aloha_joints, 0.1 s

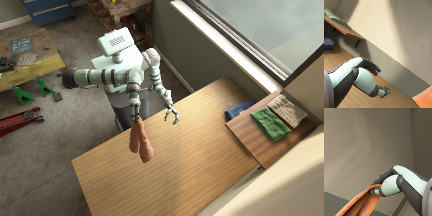R joints 146 44 -102 86 92 -110 125, 552 -103 681, 68 -36 -64, 57 -30 77, 0, tips 12 30 106, 19 40 105, 4 41 106. L joints 8 4 -7 131 24 -59 100, 487 132 289, 61 -78 -14, -78 -62 0, 45, tips 13 -11 104, 18 -68 105, 3 -68 105. Torso joints 303. Base. Camera 864 -174 1342, -41 26 -88, 49 87 3
[0.136, 0.077, -0.114, 2.294, 0.421, -1.036, 1.747, 0.55, 0.013, -0.011, 0.104, 0.018, -0.068, 0.105, 0.003, -0.068, 0.105, 2.546, 0.770, -1.784, 1.498, 1.609, -1.923, 2.180, 0.00, 0.012, 0.030, 0.106, 0.019, 0.040, 0.105, 0.004, 0.041, 0.106, 0.303, 0.000, 0.000, 0.000]

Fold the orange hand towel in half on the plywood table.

[0.135, 0.078, -0.114, 2.295, 0.421, -1.036, 1.747, 0.55, 0.013, -0.010, 0.104, 0.018, -0.068, 0.105, 0.004, -0.068, 0.105, 2.546, 0.770, -1.784, 1.498, 1.609, -1.923, 2.181, 0.00, 0.015, 0.056, 0.095, 0.015, 0.025, 0.098, 0.004, 0.033, 0.101, 0.303, 0.000, 0.000, 0.000]
